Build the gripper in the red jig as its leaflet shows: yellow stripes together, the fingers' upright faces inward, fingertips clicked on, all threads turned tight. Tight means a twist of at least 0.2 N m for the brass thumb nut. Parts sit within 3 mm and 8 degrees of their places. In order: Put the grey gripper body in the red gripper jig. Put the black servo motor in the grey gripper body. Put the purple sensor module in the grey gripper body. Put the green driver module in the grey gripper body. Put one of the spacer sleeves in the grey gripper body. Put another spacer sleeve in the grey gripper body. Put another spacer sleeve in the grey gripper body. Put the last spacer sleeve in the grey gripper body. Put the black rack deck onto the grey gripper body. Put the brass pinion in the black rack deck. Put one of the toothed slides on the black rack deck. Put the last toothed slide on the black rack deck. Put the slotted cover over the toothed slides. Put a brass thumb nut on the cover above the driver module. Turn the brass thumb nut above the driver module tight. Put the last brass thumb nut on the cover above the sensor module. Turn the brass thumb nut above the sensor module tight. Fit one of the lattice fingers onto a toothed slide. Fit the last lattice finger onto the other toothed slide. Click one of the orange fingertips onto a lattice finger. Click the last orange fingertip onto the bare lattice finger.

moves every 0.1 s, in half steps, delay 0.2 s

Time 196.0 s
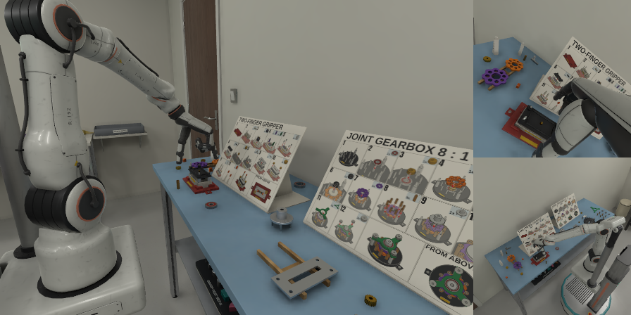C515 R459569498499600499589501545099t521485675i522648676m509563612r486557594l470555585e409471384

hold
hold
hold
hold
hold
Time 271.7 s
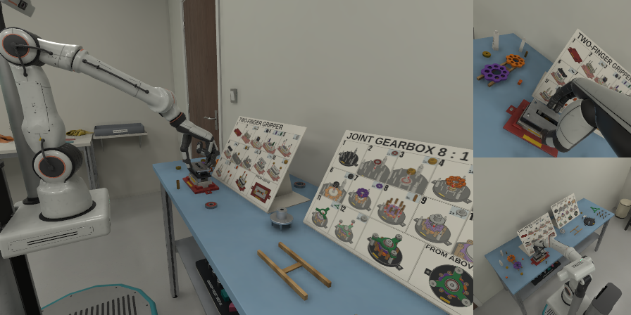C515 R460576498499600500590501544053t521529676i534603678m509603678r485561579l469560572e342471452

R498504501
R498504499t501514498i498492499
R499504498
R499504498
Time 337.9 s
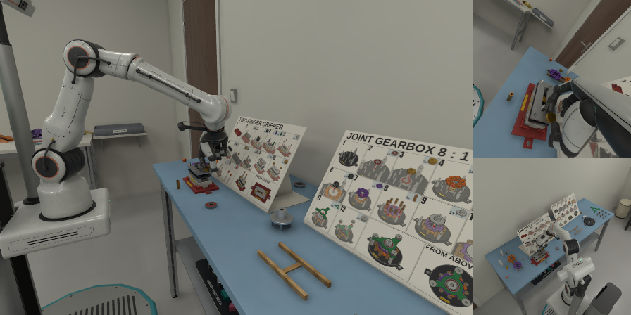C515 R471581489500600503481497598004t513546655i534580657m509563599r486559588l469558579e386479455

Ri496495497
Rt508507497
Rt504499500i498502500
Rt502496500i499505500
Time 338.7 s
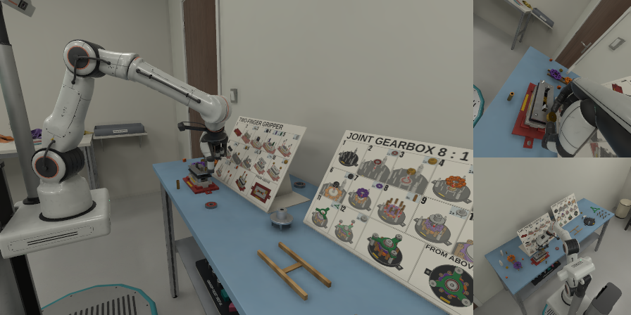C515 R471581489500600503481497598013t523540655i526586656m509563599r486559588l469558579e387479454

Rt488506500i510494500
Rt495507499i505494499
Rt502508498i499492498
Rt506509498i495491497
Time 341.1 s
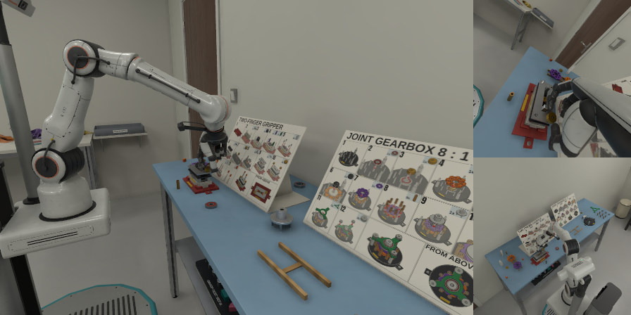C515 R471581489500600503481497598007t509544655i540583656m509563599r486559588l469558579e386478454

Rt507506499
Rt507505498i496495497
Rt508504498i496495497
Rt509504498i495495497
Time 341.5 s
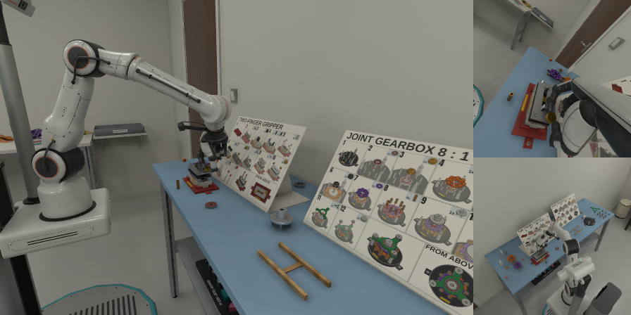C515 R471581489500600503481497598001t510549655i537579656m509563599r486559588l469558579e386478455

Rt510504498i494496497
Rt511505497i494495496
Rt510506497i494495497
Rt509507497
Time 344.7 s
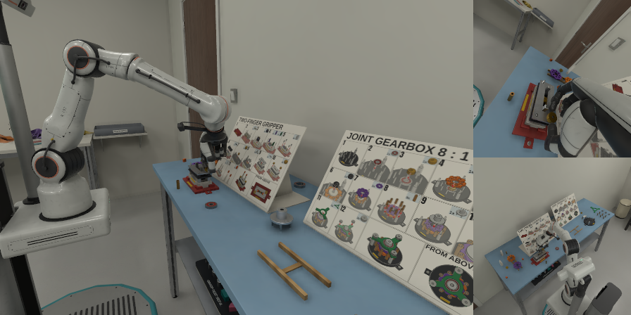C515 R471581489500600503481497598013t516540655i533586656m509563599r486559588l469558579e386478454

Rt501507499i498493498
Rt505509498i495491497
Rt506508498i494492497
Rt506506499i496494498
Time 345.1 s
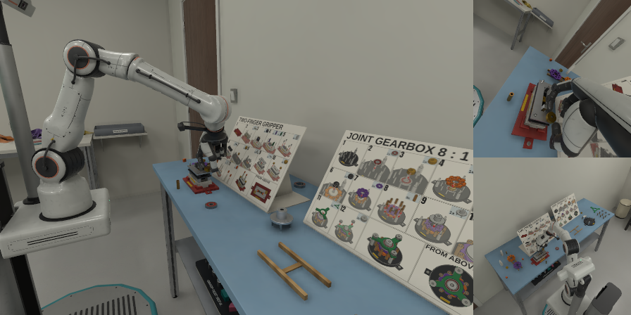C515 R471581489500600503481497598002t510548654i539579655m509563599r486559588l469558579e386479455

Rt506505499
Ri497495498
Rt506505498
hold
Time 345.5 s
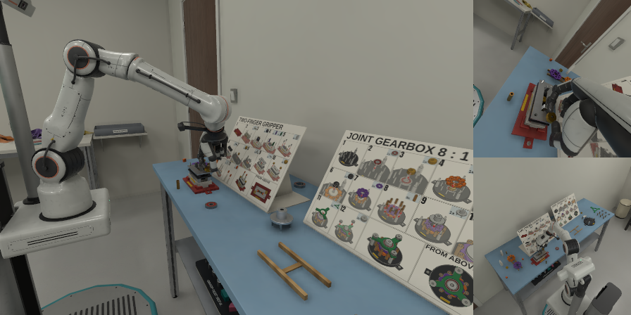C515 R471581489500600503481497598001t511549655i537578656m509563599r486559588l469558579e386479454

Rt507505498i497495497
hold
Rt507505498
hold
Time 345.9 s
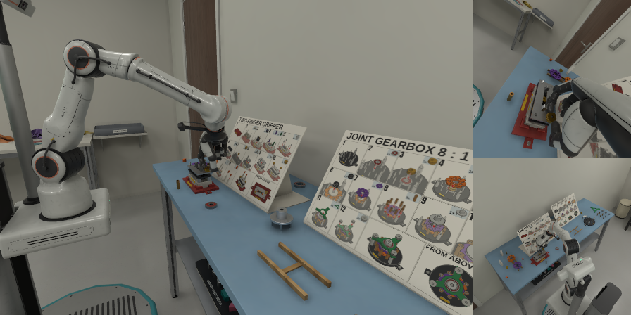C515 R471581489500600503481497598002t511548655i536579657m509563599r486559588l469558579e387479454

Rt503504498i498496498
Rt500499499i501501499
Rt498496500i503504500
Rt500496500i501505500
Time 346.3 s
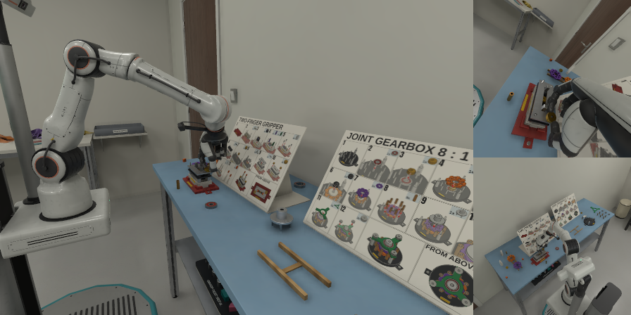C515 R471581489500600503481497598003t512547655i536580657m509563599r486559588l469558579e387479454

Rt504495500i496505500
Rt509495500i492505500
Rt511496500i490503500
Rt499501500i501500500
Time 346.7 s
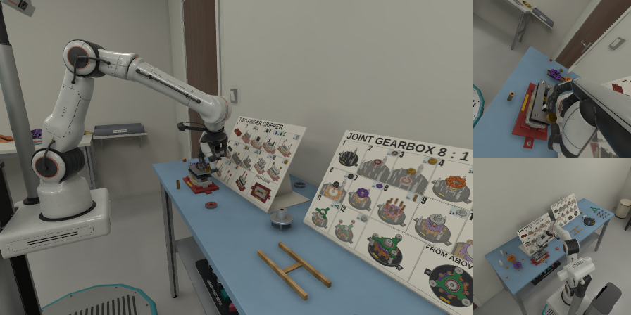C515 R471581489500600503481497598010t512543654i536585656m509563599r486559588l469558579e386479454

Rt501502500i498503500m500499504r500499502l500499501
Rt504502500i497504500m500499506r500498505l501498504
Rl501498504
Rt504502500i497496500m500500503r500500503l501498504
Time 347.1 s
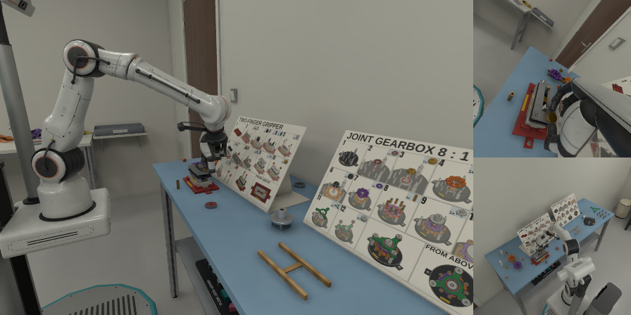C515 R471581489500600503481497598013t519541655i530589656m509562601r486558589l469558580e386478454

Ri499495500
Rr500500501
Ri500495500
Rt500501499i500495500
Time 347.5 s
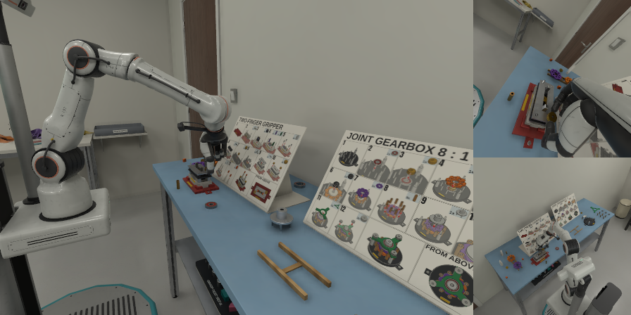C515 R471581489500600503481497598012t524541655i525587656m509562605r486557593l470555585e386478454

Rt500501500i500499500
Rt500503499i500499499m500500499r500500499l500501499
Rt501506498i501497498m500500496r500501496l501501497
Rt501508497i501495497m500499495r500500496l501501496
Rm500500495r500500496l501501496
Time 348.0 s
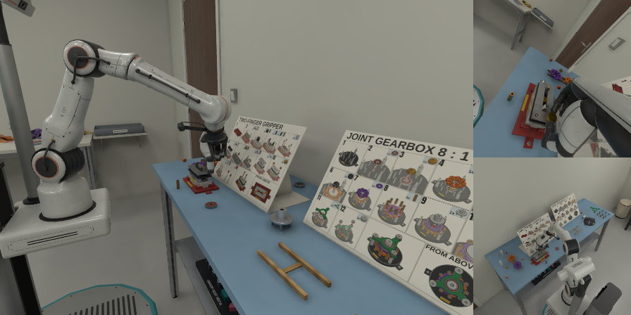C515 R471581489500600503481497598011t524541655i525585657m509562605r486557594l470555585e386478454

Rt501508498i501494498m500500495r500500496l501501496
Rm500500496r500500496
Rm500500496r500501496l500501497
Rm500500496r500501496l500501497
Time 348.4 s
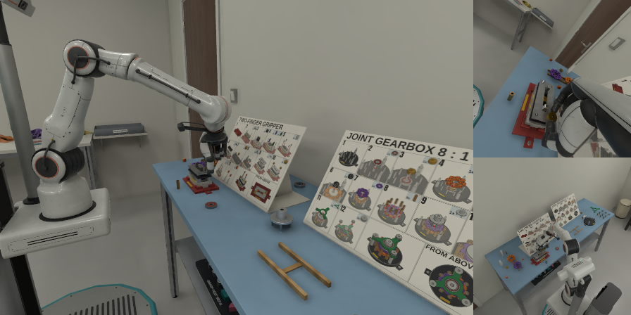C515 R471581489500600503481497598009t524543654i526584656m509562599r486557588l470557579e386479454

Rm500500496r499501496l500501497
Rm500500496r499501496l500501497
hold
Rm500501497r500502498l500501498
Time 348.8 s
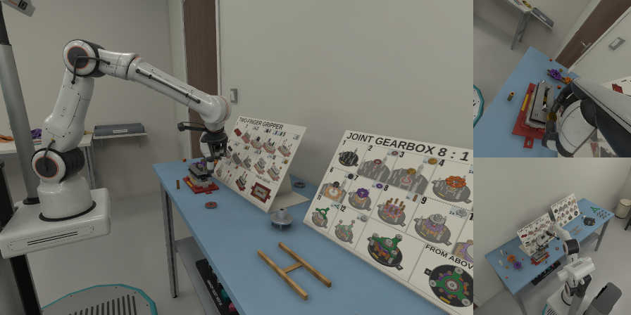C515 R471581489500600503481497598009t524543655i526584657m509562593r486558583l470558575e386479454

hold
Rm500502498r500502498
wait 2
Rt500503499i500498499m500499502r500499502l500500501
Rt500496500i500504500m500499504r500499503l500499503
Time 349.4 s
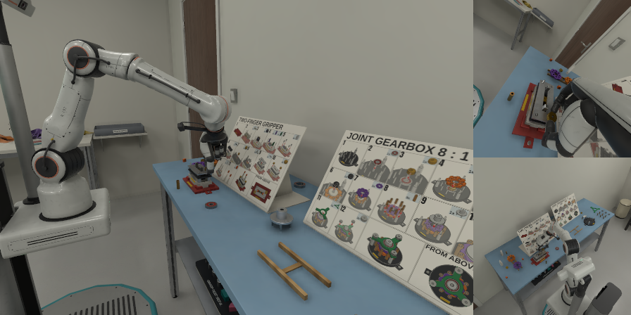C515 R471581489500600503481497598010t524543655i526584657m509564589r486561579l469560572e386479454

Rt499495500i502505500m500499504r500499504
Rt494497500i507503500m500500504r500499504l501499503
Rt488502500i511498500m500500503
Rt486506500i513494500m500500503r500500502l501500502
Rt490507500i508494500r500500502
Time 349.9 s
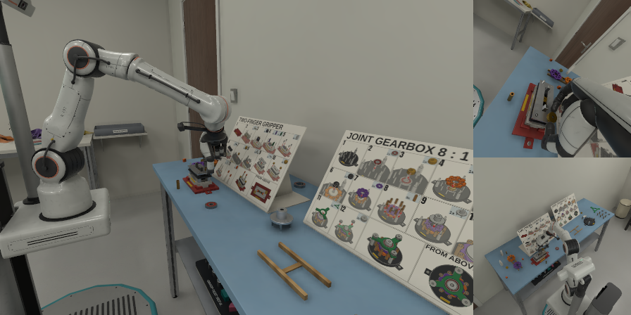C515 R471581489500600503481497598015t520539655i530588657m509563594r486559584l469558576e386478454

Rt497507499i502494499m500500502l500500502
Rt503508499i496492498r500500502
Rt506509498i494490497
Rt507506499i496493498m500500501l501500501
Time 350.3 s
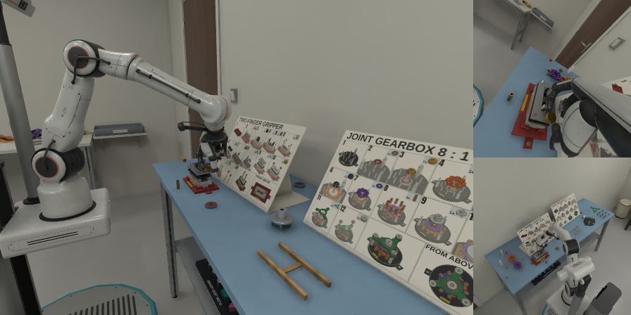C515 R471581489500600503481497598005t508546655i541582657m509563596r486559587l469558578e386479455

Rt507504499i496495498
Rt508504498i496496497m500500501
Rt509503498i494497497
Rt511503498i494497497r500499501
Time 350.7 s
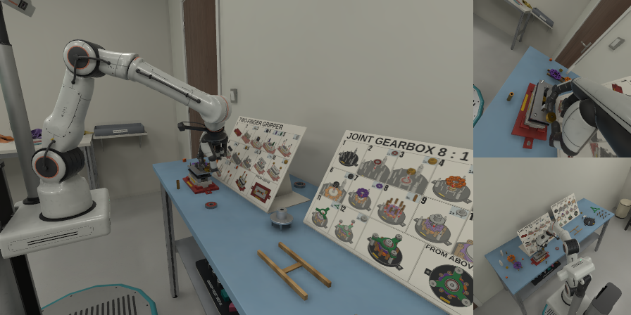C515 R471581489500600503481497598001t511548655i538578657m509563598r486559588l469558579e386479455

Rt511504498i493496497m500500501
Rt511505497i495496497
Rt510506497i496495497
Ri498495498
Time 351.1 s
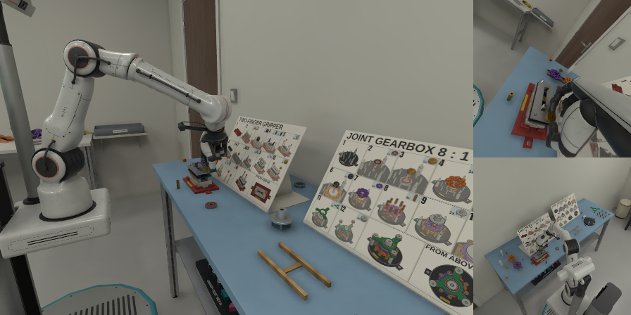C515 R471581489500600503481497598007t519544655i529582657m509563599r486558589l470558580e387479454

Rt504499500i498503501
Rt502496500i499506501
Rt501495500i499506500
Rt496497500i503503500
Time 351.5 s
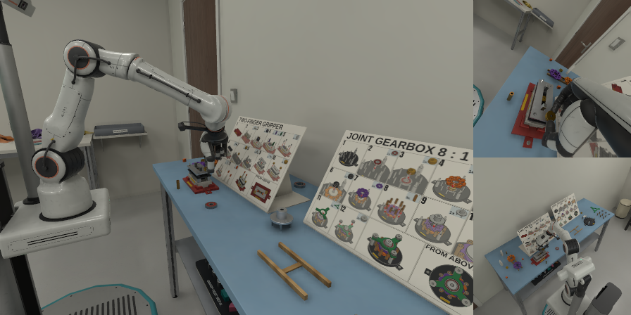C515 R471581489500600503481497598008t524543655i526583656m509563599r486558589l470558580e387479454

Rt489500500i509500500
Rt485504500i514496500
Rt487507500i512494500l500500501
Rt494507499i506493499
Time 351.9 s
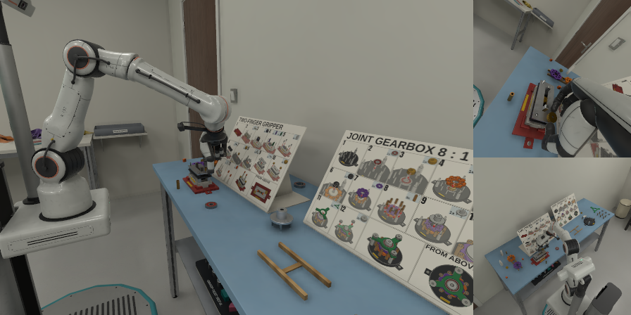C515 R471581489500600503481497598016t520538655i529588657m509563599r486558589l470558580e386478454

Rt501508499i499492498
Rt506509498i495491497
Rt507507499
Ri496495498
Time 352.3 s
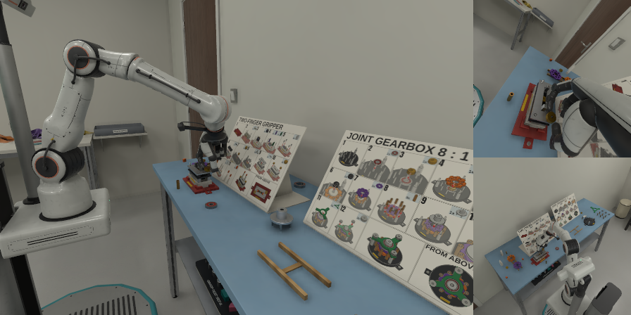C515 R471581489500600503481497598003t509547654i540581656m509563599r486558589l469558580e386478455

Rt507503499i495495498
Rt508503498i494496497
Rt510503498i494496497
Rt510503498i494496497
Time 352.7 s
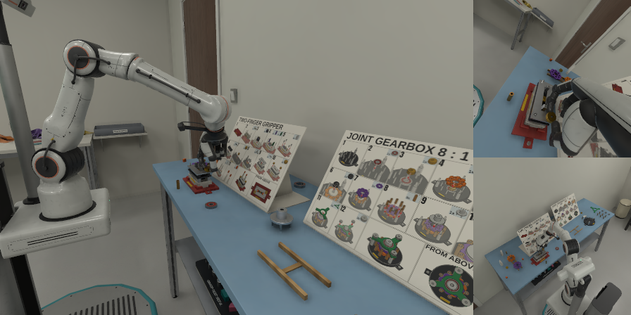C515 R471581489500600503481497598001t511549655i537579657m509563599r486558589l469558580e386479455

Rt511504497i495496497
Rt510505497i495495497
Rt509506498i497495498
Rt505499500i498502501
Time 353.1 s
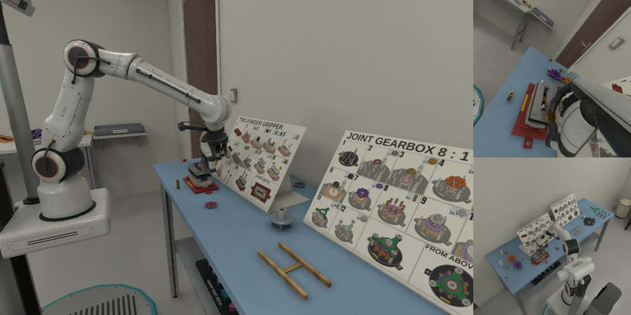C515 R471581489500600503481497598006t519544655i530582656m509563599r486558589l469558580e387479455

Rt503496500i499505501
Rt502495500i499507501
Rt499496500i501504500
Rt492499500i507501499
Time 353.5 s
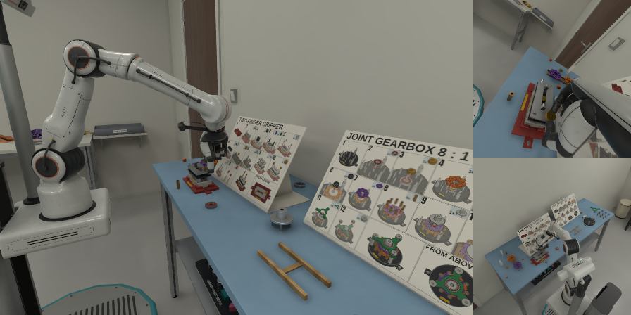C515 R471581489500600503481497598012t525541655i525586657m509563599r486558589l469558580e387479454

Rt486503500i512497499
Rt485506500i514494500
Rt490507500i508494500
Rt498508499i501493499
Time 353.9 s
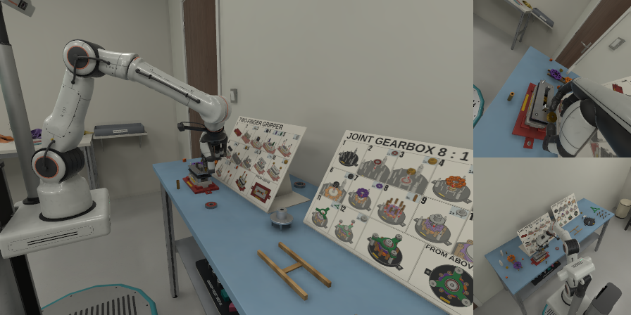C515 R471581489500600503481497598015t517539655i533588656m509563599r486558589l469558580e386478454

Rt505509499i496491498
Rt506509498i494491497
Rt506505499
Rt507504499
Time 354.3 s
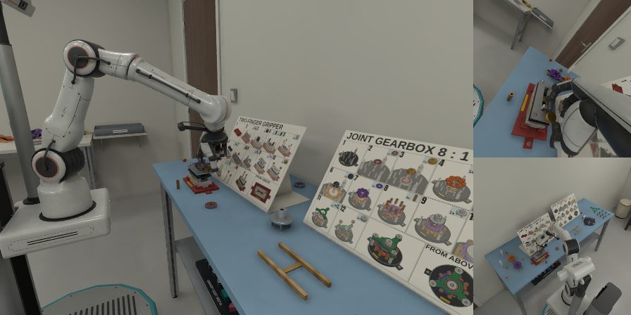C515 R471581489500600503481497598001t510549655i539579656m509563599r486558589l469558580e386478455

Rt508503498i495496497
Rt509503498i494496497
Rt510503498i493496497
Rt511504498i494496497
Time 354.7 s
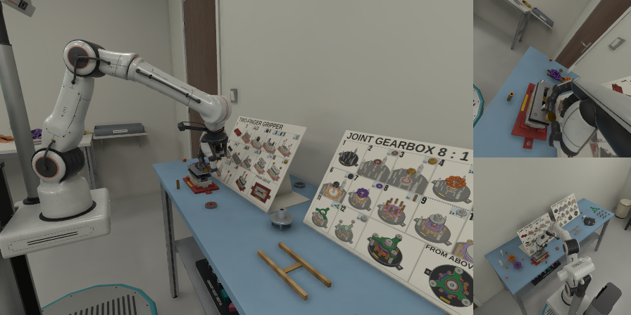C515 R471581489500600503481497598002t512548655i537580657m509563599r486558589l469558580e386479455

Rt511505497i495495497
Rt510506497i497495497
hold
Rt504497500i498503501
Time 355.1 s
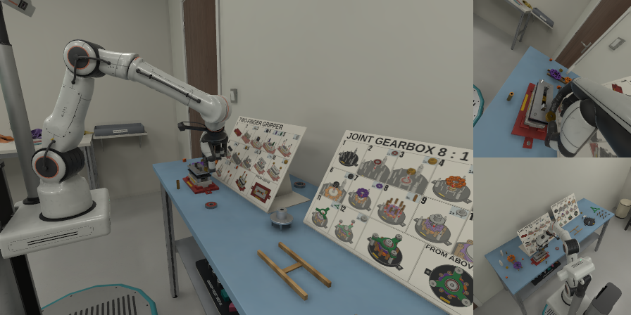C515 R471581489500600503481497598006t521545655i527582656m509563599r486558589l469558580e387479454

Rt503494500i499506501
Rt502494501i499506501
Rt495497500i504503500
Rt488501500i511499500
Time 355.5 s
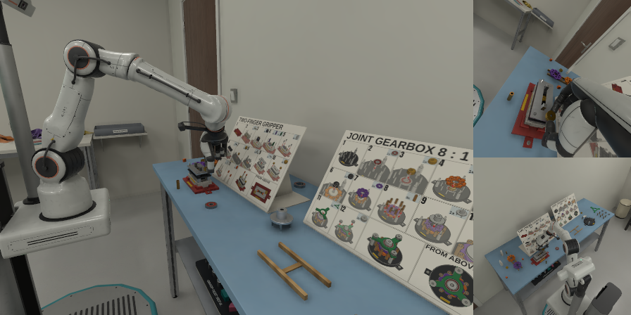C515 R471581489500600503481497598013t525540655i525587657m509563599r486558589l469558580e387479454

Rt484505500i514495500
Rt488507500i511494500
Rt495507500i504493499
Rt503509499i498492498
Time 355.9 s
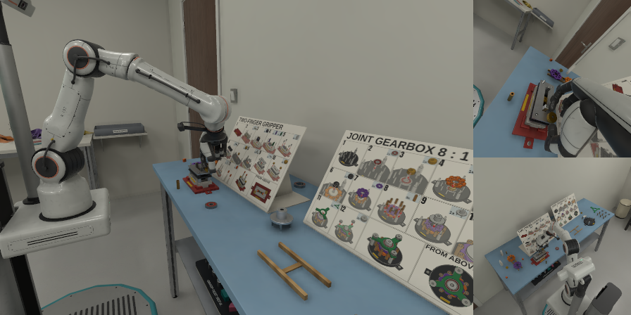C515 R471581489500600503481497598013t514540655i536586657m509563599r486558589l469558580e386478454

Rt506509498i494490497
Rt507506499
Ri496495498
hold
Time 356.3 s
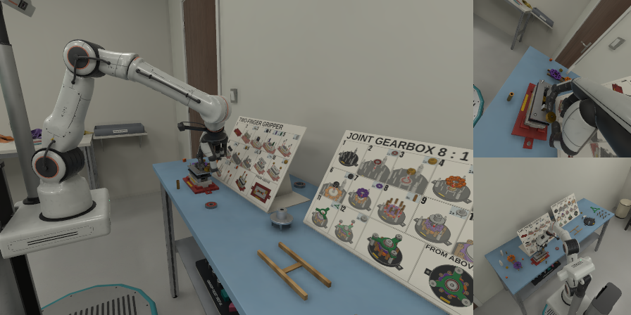C515 R471581489500600503481497598001t510549655i539579656m509563599r486558589l469558580e386479455

Rt507504498i496496497
Rt508503498i495496497
Rt510503498i495496497
Ri495496497
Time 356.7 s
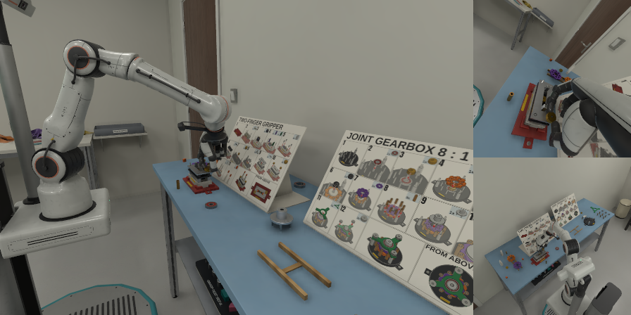C515 R471581489500600503481497598001t511548655i537579657m509563599r486558589l469558580e386479455

Rt509504498
Ri497495497
Rt503498500i499502500
Rt501495500i500505500
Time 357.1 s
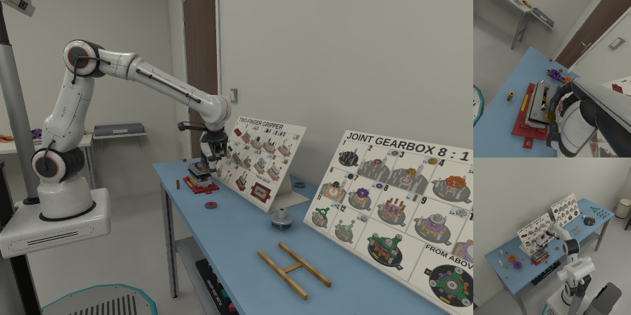C515 R471581489500600503481497598005t516546655i531581657m509563599r486558589l469558580e387479455

Rt500494500i501506500
Rt498497500i503503500
Rt494500500i506500500
Rt492504500i509496500
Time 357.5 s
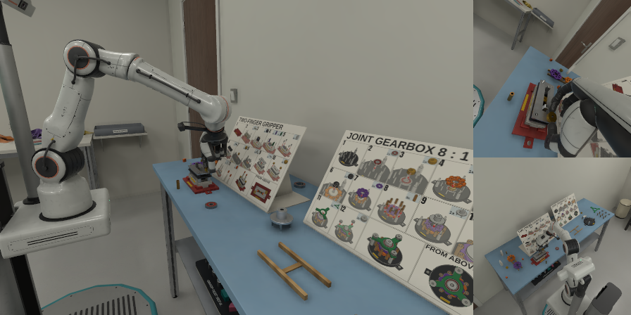C515 R471581489500600503481497598012t518541655i531586657m509563599r486558589l469558580e387479454

Rt492505500i508495500
Rt496506500i503495500
Rt501507499i498493498
Rt506509498i495491497
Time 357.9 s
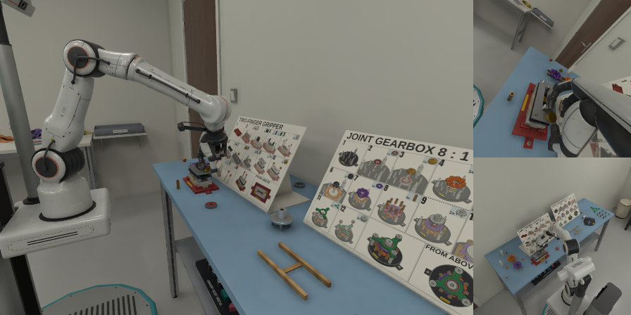C515 R471581489500600503481497598008t509544655i541583657m509563599r486558589l469558580e386478455

Rt506508498i495491497
Rt506504499i496494498
Ri496495498
hold
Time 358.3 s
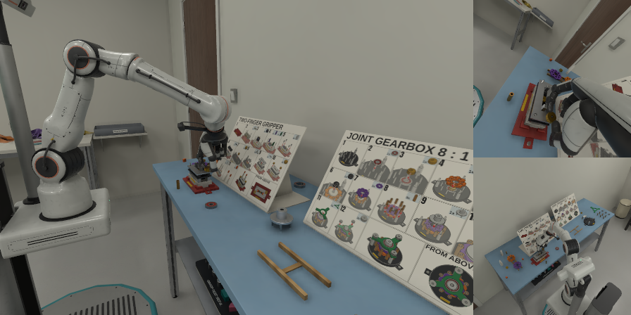C515 R471581489500600503481497598000t511549655i538578656m509563599r486558589l469558580e386478455

Rt506504499
Ri497495497
hold
Rt506504498i496496497
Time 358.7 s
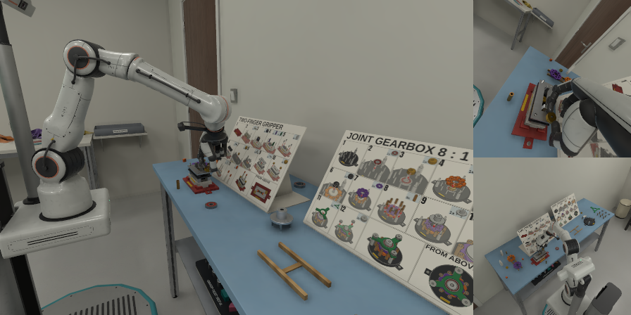C515 R471581489500600503481497598001t511549655i537579657m509563599r486558589l469558580e386479455

Rt507504498
hold
Rt500497500i501502500
Rt498495500i503504500
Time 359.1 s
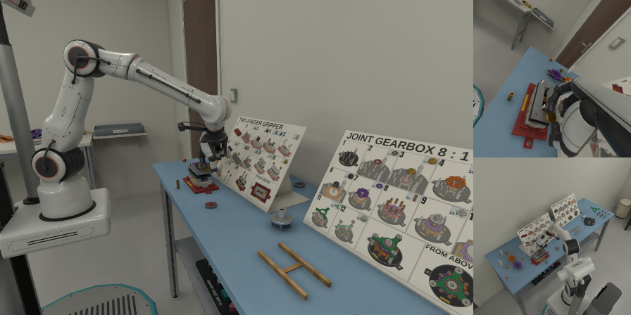C515 R471581489500600503481497598002t512548655i535580657m509563599r486558589l469558580e387479455

Ri504504500
Rt498498500i504502500
Rt497500500i503500500
Rt497502500i503499500
